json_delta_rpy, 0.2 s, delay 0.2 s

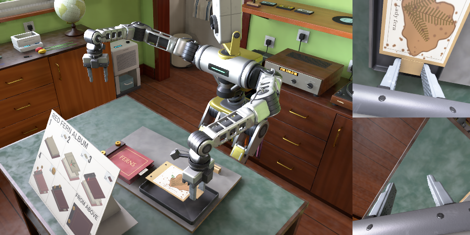R 465 -441 1010, 0 0 -100, -74 68 0, 60. L 593 320 914, 0 0 -100, -99 -10 0, 39. Base. Camera 1174 801 1718, -59 -59 -56, -71 70 1

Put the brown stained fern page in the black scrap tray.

{"left": {"position": {"x": -0.1, "y": 0.3, "z": -14.9}, "grip": 0.28}}
